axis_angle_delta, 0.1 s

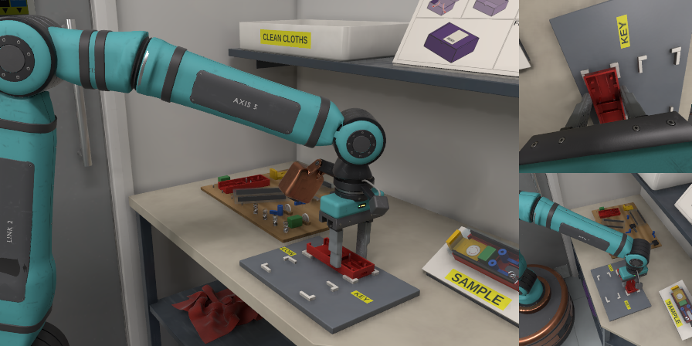R 577 -346 40, 0 3 -100, -100 3 0, 51. Camera -48 -973 482, 54 78 -31, 82 -57 -2

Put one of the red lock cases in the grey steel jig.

position: 0.0 0.1 -0.2; rotation: -0.98 -0.19 0.00 1.7; gripper: 4.6
